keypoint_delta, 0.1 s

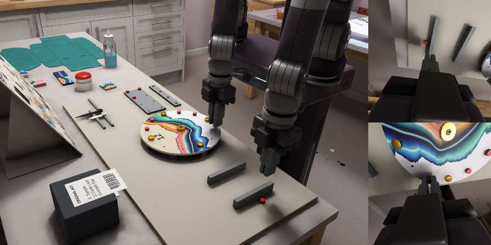R 107 494 837, 0 100 0, -56 0 83, 11. L 203 468 584, -1 100 -1, -57 0 82, 3. Base. Camera 562, 1 51 86, 100 -3 0

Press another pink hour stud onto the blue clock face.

R499501500498500503503500495 L500500500498500503503500496 B500500500
